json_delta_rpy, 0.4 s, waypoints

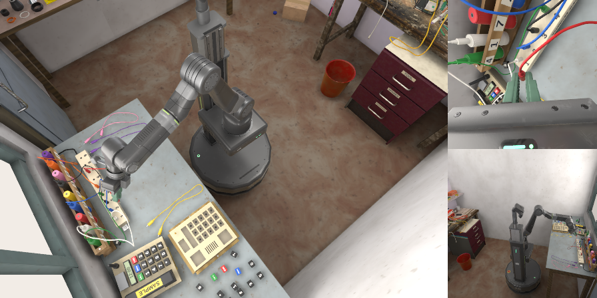R 152 -647 140, 23 -47 -85, -52 68 -51, 10. Base. Camera 617 -469 1155, -34 23 -91, 60 80 -2

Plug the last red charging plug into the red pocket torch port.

{"arm": {"position": {"x": -15.2, "y": -56.6, "z": 31.8}, "rotation": {"roll": -7.1, "pitch": 33.2, "yaw": 20.9}, "grip": 0.00}}
